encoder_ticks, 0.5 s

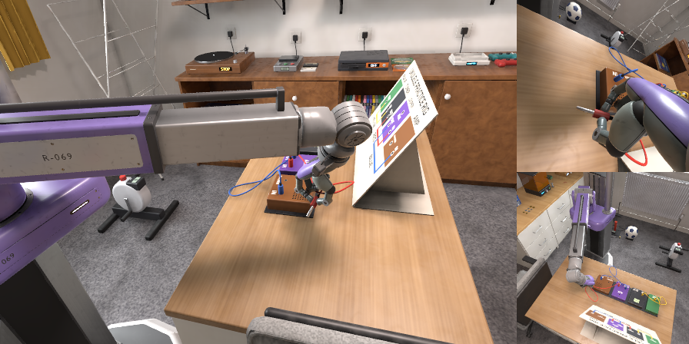R joints -32 86 217 22 -99 -126, 578 387 72, 20 -4 -98, -90 38 -20, 0, tips 17 36 105, 21 58 104, 7 32 70, -8 28 64, -17 31 55. Torso joints 660. Base. Camera 743 -186 550, -40 74 -54, 90 42 -9
1689,3028,217,2299,921,618,0,17,36,105,21,58,104,7,32,70,-8,28,64,-17,31,55,660,0,0,2048

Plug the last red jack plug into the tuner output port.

1689,3053,143,2408,1105,554,0,21,58,88,24,38,88,7,32,70,-8,28,63,-17,31,56,660,0,0,2048
